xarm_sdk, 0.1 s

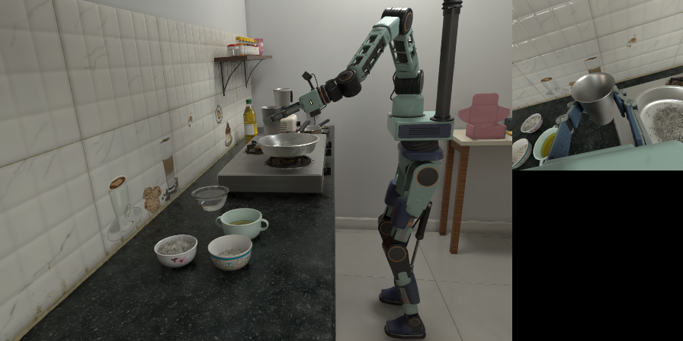R 557 497 306, 93 -1 -38, -1 -100 0, 61. Base. Camera 330 1712 501, 22 -93 -29, -97 -22 -6
arm.set_servo_cartesian([557.1, 497.0, 305.6, 179.4, -67.7, 0.3])
arm.set_gripper_position(374)
base.move(0.0, 0.0, 0.0)

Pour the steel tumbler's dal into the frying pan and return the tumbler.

arm.set_servo_cartesian([549.5, 546.0, 290.6, 180.0, -68.0, 0.2])
arm.set_gripper_position(256)
